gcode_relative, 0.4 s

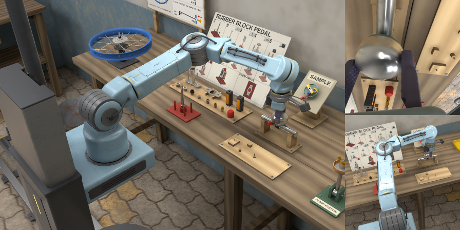R 546 -350 913, 0 0 -100, -92 -38 0, 55. Camera -431 -1065 1768, 49 66 -57, 77 -63 -7

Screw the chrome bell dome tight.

G91 G1 X-1.5 Y8.6 Z0.0 A-0.1 B0.0 C-17.3 S69.5
